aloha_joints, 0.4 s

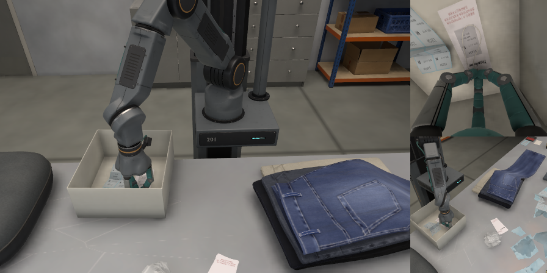R joints 36 37 109 -10 39 -87, 439 -280 23, 0 0 -100, 77 64 0, 0, tips 0 -10 145, 5 2 145, -8 4 145. Torso joints 439. Camera 1075 -115 664, -81 4 -58, 4 100 0
[0.637, 0.649, 1.903, -0.174, 0.686, -1.514, 0.00, 0.000, -0.010, 0.145, 0.005, 0.002, 0.145, -0.008, 0.004, 0.145, 0.439]

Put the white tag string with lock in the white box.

[0.638, 0.638, 1.901, -0.178, 0.701, -1.519, 0.37, 0.000, -0.036, 0.147, 0.031, 0.018, 0.147, -0.031, 0.018, 0.147, 0.439]
